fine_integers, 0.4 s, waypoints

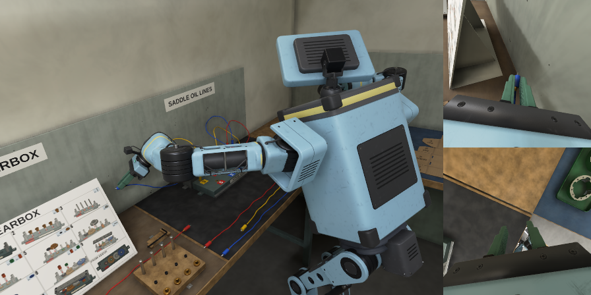R 382 -314 158, 15 -10 -98, -58 -82 -1, 40. L 509 684 168, 16 77 -61, 98 -21 -1, 11. Base. Camera -524 823 760, 78 -46 -44, -54 -84 -8
38162,-31369,15779,29356,-9375,2736,4006,50903,68360,16821,-18782,-15103,-9149,1120,0,0,0

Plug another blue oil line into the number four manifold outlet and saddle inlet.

38136,-31369,15645,29353,-9378,2696,4006,47538,64456,32438,-22677,-12143,-9787,41,-2,-1,2
